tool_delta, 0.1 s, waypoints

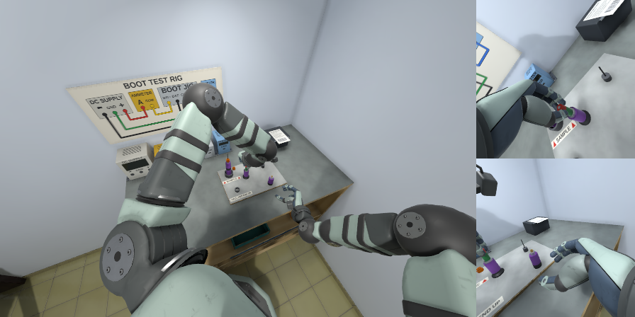R 182 592 347, -60 51 62, 72 0 69, 40, tips 13 13 105, 20 66 105, 5 65 105, -8 34 56. L 39 569 477, 0 100 6, 34 6 -94, 6, tips 13 -28 104, 21 -46 106, 5 -47 105, -9 -37 47. Base. Head 39 47. Camera 668, 0 74 68, 100 0 0

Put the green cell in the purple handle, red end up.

R500500500500500500499t500500500i500500500m500499500r500499499 L500501505500500500494t502491497i498508497m500503499r500501500 B500500500 E495500
